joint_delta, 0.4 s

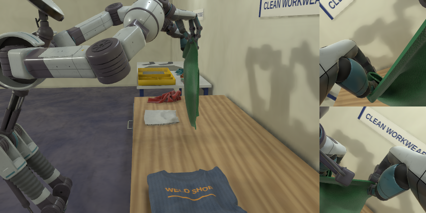R joints 117 39 -64 105 55 -72 46, 813 -46 1347, 39 14 -91, 86 30 42, 0, tips 22 48 154, 31 64 155, 6 63 154. L joints 146 34 -112 100 62 -74 87, 844 115 1245, 25 8 -97, -93 -26 -26, 3, tips 19 -42 153, 29 -66 155, 6 -66 155. Torso joints 466. Base. Camera 542 -1377 1417, 8 95 -29, 100 -8 0

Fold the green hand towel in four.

R501495501495500502498500t503529488i498479491m501493496 L497508501504496513487497t505472490i499518492m501510495 B500500500
